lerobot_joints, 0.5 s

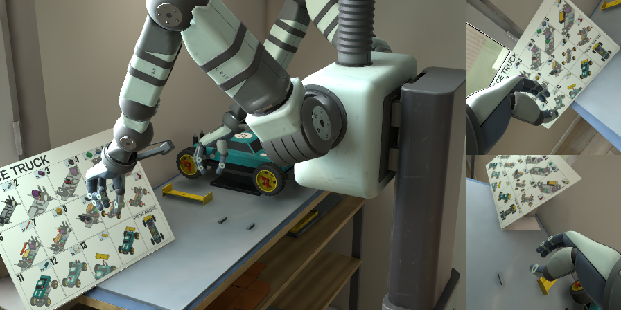R joints 132 25 6 121 -13 13 -45, 467 -156 141, -5 17 -98, 88 47 4, 24, tips 12 21 104, 20 58 105, 5 58 105, -8 34 55. L joints 156 28 -4 133 5 14 -34, 446 259 212, 0 0 -100, -98 18 0, 27, tips 13 -19 105, 20 -59 106, 5 -59 105, -8 -34 55. Torso joints 778. Base. Camera -378 1216 772, 47 -82 -35, -87 -49 -1
{"right_j1.pos": 132.0, "right_j2.pos": 25.5, "right_j3.pos": 6.4, "right_j4.pos": 121.2, "right_j5.pos": -12.6, "right_j6.pos": 12.5, "right_j7.pos": -44.9, "right_grip.pos": 30, "right_thumb_x.pos": 12.4, "right_thumb_y.pos": 21.2, "right_thumb_z.pos": 104.1, "right_index_x.pos": 19.9, "right_index_y.pos": 57.9, "right_index_z.pos": 105.3, "right_middle_x.pos": 5.4, "right_middle_y.pos": 57.5, "right_middle_z.pos": 104.9, "right_ring_x.pos": -8.4, "right_ring_y.pos": 33.9, "right_ring_z.pos": 54.9, "left_j1.pos": 156.4, "left_j2.pos": 28.1, "left_j3.pos": -3.8, "left_j4.pos": 132.7, "left_j5.pos": 4.6, "left_j6.pos": 13.6, "left_j7.pos": -33.6, "left_grip.pos": 34, "left_thumb_x.pos": 12.9, "left_thumb_y.pos": -19.2, "left_thumb_z.pos": 104.8, "left_index_x.pos": 20.5, "left_index_y.pos": -59.0, "left_index_z.pos": 105.6, "left_middle_x.pos": 5.3, "left_middle_y.pos": -59.4, "left_middle_z.pos": 105.4, "left_ring_x.pos": -8.4, "left_ring_y.pos": -33.7, "left_ring_z.pos": 55.1, "t1.pos": 777.7, "forward.pos": 0.0, "left.pos": 0.0, "turn_left.pos": 0.0}

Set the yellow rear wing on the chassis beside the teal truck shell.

{"right_j1.pos": 126.2, "right_j2.pos": 28.9, "right_j3.pos": 5.5, "right_j4.pos": 114.0, "right_j5.pos": -9.0, "right_j6.pos": 17.5, "right_j7.pos": -29.3, "right_grip.pos": 31, "right_thumb_x.pos": 12.6, "right_thumb_y.pos": 20.4, "right_thumb_z.pos": 104.0, "right_index_x.pos": 19.8, "right_index_y.pos": 58.3, "right_index_z.pos": 105.2, "right_middle_x.pos": 5.4, "right_middle_y.pos": 57.7, "right_middle_z.pos": 104.9, "right_ring_x.pos": -8.4, "right_ring_y.pos": 33.9, "right_ring_z.pos": 55.0, "left_j1.pos": 156.4, "left_j2.pos": 28.1, "left_j3.pos": -3.7, "left_j4.pos": 132.6, "left_j5.pos": 4.7, "left_j6.pos": 13.6, "left_j7.pos": -33.5, "left_grip.pos": 34, "left_thumb_x.pos": 13.0, "left_thumb_y.pos": -19.0, "left_thumb_z.pos": 104.8, "left_index_x.pos": 20.4, "left_index_y.pos": -58.8, "left_index_z.pos": 105.5, "left_middle_x.pos": 5.2, "left_middle_y.pos": -58.8, "left_middle_z.pos": 105.3, "left_ring_x.pos": -8.4, "left_ring_y.pos": -33.6, "left_ring_z.pos": 54.7, "t1.pos": 777.6, "forward.pos": 0.0, "left.pos": 0.0, "turn_left.pos": 0.0}
